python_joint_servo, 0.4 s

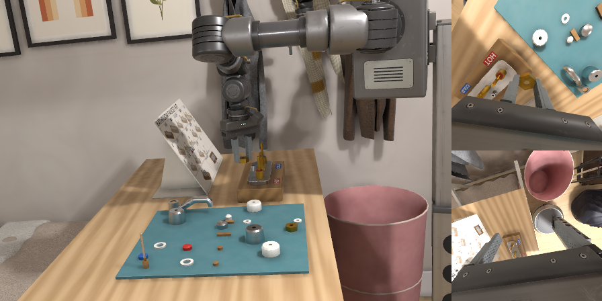R joints 151 56 -132 128 -82 31 -132, 380 -399 410, -1 0 -100, -97 -23 1, 110. L joints 93 16 -111 105 -70 -3 134, 475 124 149, 1 0 -100, 69 73 1, 30. Torso joints 922. Base. Camera -57 1492 575, 38 -89 -26, -92 -37 -10
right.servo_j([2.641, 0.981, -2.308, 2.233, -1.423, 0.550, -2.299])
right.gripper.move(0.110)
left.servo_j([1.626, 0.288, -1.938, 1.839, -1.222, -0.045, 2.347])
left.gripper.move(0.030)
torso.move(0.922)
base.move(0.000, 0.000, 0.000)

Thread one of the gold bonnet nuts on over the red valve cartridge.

right.servo_j([2.640, 0.978, -2.307, 2.234, -1.420, 0.550, -2.295])
left.servo_j([1.636, 0.123, -1.919, 1.822, -1.226, -0.023, 2.463])
left.gripper.move(0.022)
